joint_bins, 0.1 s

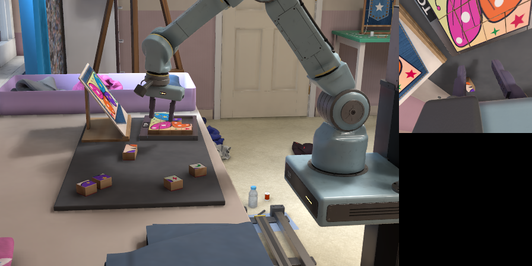R joints -3 30 -19 101 -1 52 73, 574 -97 92, 10 -3 -99, -95 30 -11, 44. Torso joints 375. Camera 625 1346 482, -12 -95 -30, -99 12 1

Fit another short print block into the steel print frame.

116 134 125 118 126 136 145 156 128
